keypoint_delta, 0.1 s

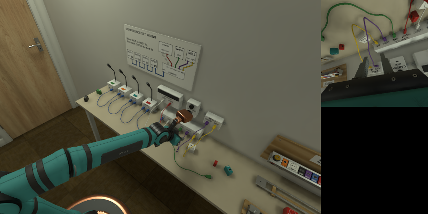R 148 714 570, 60 66 46, -60 -1 80, 34. Base. Camera 880, 3 65 76, 100 -5 0

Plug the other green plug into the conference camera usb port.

R510481445509502458530502470 B500500500
